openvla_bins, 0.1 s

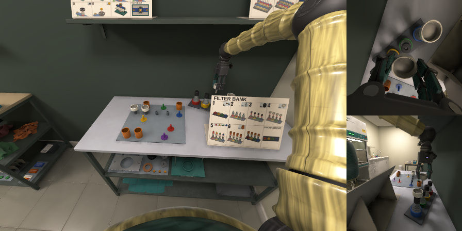R 318 -214 908, -1 76 65, 12 64 -76, 54. Base. Head -13 40. Camera 644, 0 -76 -64

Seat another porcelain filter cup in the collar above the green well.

134 130 131 128 128 128 111 128 128 128 128 128
